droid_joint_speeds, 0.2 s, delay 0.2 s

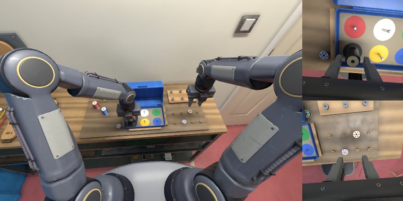R joints -21 19 -26 108 -15 53 5, 418 -252 165, 0 0 -100, 0 -100 0, 40. L joints -15 40 7 112 -36 42 50, 406 77 68, 0 0 -100, 0 -100 0, 47. Torso joints 551. Base. Head -4 53. Camera 47 -6 716, 59 -4 -80, -7 -100 0

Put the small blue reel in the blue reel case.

[0.00, 0.01, 0.00, -0.01, 0.00, 0.00, 0.00, 0.63, 0.34, -0.21, 0.04, -0.27, 0.14, 0.34, -0.56, 0.53, 0.000, 0.000, 0.000, 0.00, 0.00, 0.00]
